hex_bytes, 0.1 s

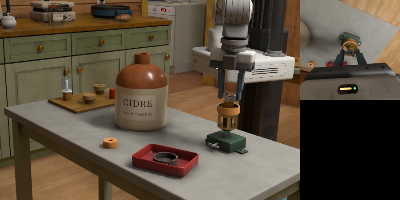R 222 305 1159, -1 100 0, 92 1 -39, 37. Camera 455, 1 27 96, 100 -3 0

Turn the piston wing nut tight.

8008007E68007FE7784D7
